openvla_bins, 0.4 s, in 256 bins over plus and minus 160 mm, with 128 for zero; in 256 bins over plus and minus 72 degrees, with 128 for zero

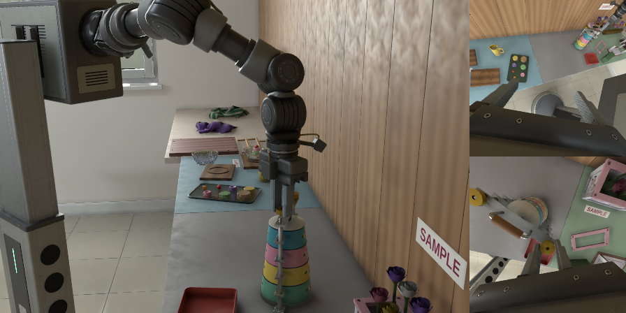R 102 111 1041, 2 96 28, 53 23 -81, 26. L -323 -344 1624, 54 84 -9, -43 18 -88, 110. Base. Camera 659, -2 -96 -28

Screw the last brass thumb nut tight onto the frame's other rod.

125 132 129 128 128 128 0 128 128 128 128 128 128 255 128 128 128
